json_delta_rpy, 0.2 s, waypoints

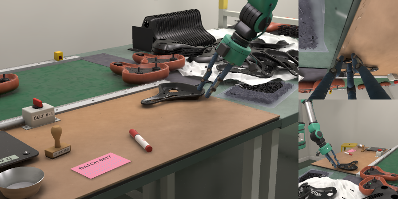R 726 -110 27, 43 29 -86, -84 49 -26, 31. Camera -332 1080 503, 72 -63 -30, -66 -75 -2

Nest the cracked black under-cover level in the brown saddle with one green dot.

{"arm": {"position": {"x": 0.1, "y": 0.3, "z": -0.1}, "grip": 0.00}}
